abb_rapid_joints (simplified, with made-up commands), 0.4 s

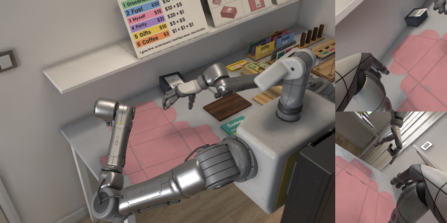R joints 51 49 -59 122 46 -44 16, 611 -24 185, 29 21 -93, 36 88 31, 104, tips 9 -10 133, 25 112 135, 6 113 135, -11 113 131. L joints 33 45 -20 113 51 -83 16, 656 267 176, 0 0 -100, -88 47 0, 74, tips 9 10 133, 17 -112 134, 7 -47 80, -11 -43 71. Torso joints 704. Base. Camera -405 729 1198, 64 -44 -63, -58 -81 -3
T_ROB_R: MoveAbsJ [50.6,48.9,-58.6,121.5,45.6,-43.6,15.7], v10, fine, tool0;
T_ROB_R: g_MoveTo 103.7;
T_ROB_R: Set_thumb [8.7,-10.1,133.0];
T_ROB_R: Set_index [24.9,112.4,134.9];
T_ROB_R: Set_middle [6.5,112.8,135.3];
T_ROB_R: Set_ring [-11.4,113.2,131.3];
T_ROB_L: MoveAbsJ [33.3,44.6,-20.0,113.5,50.7,-83.3,16.2], v10, fine, tool0;
T_ROB_L: g_MoveTo 73.6;
T_ROB_L: Set_thumb [8.7,10.2,133.0];
T_ROB_L: Set_index [16.7,-112.3,134.0];
T_ROB_L: Set_middle [6.6,-46.8,79.8];
T_ROB_L: Set_ring [-10.6,-43.4,71.3];
Set_torso [704.2];
Set_base [0.0,0.0,0.0];

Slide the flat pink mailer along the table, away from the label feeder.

T_ROB_R: MoveAbsJ [54.3,42.7,-60.2,122.1,49.5,-61.4,27.1], v150, fine, tool0;
T_ROB_R: Set_thumb [8.8,-9.9,133.1];
T_ROB_R: Set_index [24.9,112.2,134.9];
T_ROB_R: Set_middle [6.5,112.7,135.4];
T_ROB_R: Set_ring [-11.4,113.0,131.4];
T_ROB_L: g_MoveTo 73.8;
T_ROB_L: Set_thumb [8.8,9.9,133.1];
T_ROB_L: Set_index [17.2,-112.5,134.8];
T_ROB_L: Set_ring [-10.6,-43.5,71.5];
Set_base [-0.1,0.1,0.0];
